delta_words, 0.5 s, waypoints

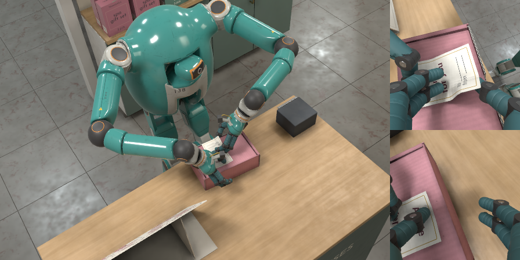R 3 1375 923, 56 81 17, 11 13 -99, 67, tips 0 -43 146, 12 40 147, -12 41 147. L -13 1353 1031, -55 82 -16, -17 8 98, 37, tips 0 31 145, 12 -23 146, -12 -23 146. Base. Camera 1459, -6 77 63, 100 8 0

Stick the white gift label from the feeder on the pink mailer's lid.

R left 1 down 6 tipnear 1 close 5t500505500i500500500m500500500 L right 3 down 11 away 1 tipaway 10 ccw 6 tipleft 1 close 19t500487497i500511497m500511497 B500500500
